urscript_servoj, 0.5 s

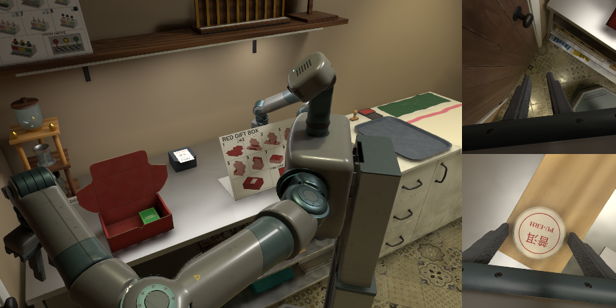R joints 94 96 -123 88 -104 66 -66, 312 -802 886, -11 -22 -97, -90 44 0, 115. L joints 110 65 -91 95 94 -92 22, 630 467 1240, 26 -3 -97, -14 -99 0, 30. Torso joints 805. Base. Camera 65 881 1871, 22 -82 -52, -97 -25 -3
servoj([1.6325, 1.6809, -2.1396, 1.5300, -1.8104, 1.1490, -1.1590]) # right
rq_move(26) # right
servoj([1.9198, 1.1355, -1.5899, 1.6538, 1.6396, -1.6098, 0.3856]) # left
rq_move(195) # left
set_torso([0.805])
set_base([0.000, 0.000, 0.0000])

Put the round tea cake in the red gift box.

servoj([1.6307, 1.6815, -2.1388, 1.5295, -1.8091, 1.1468, -1.1598]) # right
rq_move(38) # right
set_base([0.000, 0.000, 0.0003])
